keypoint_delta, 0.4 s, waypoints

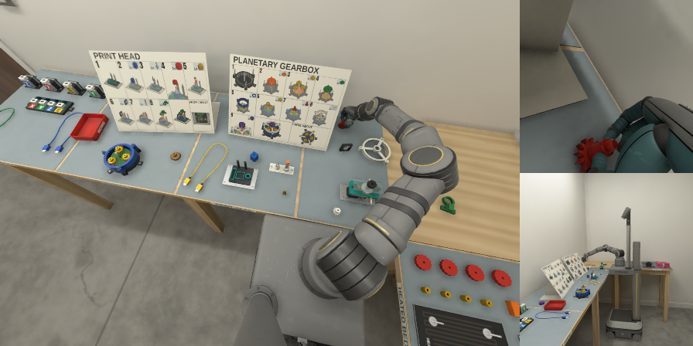R 368 668 597, 0 100 0, -16 0 99, 5, tips 15 26 90, 15 49 91, 6 37 59. Base. Camera 686, 0 89 46, 100 0 0

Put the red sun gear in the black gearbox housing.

R494442466499500505500500495t501505498i501494497m500500496
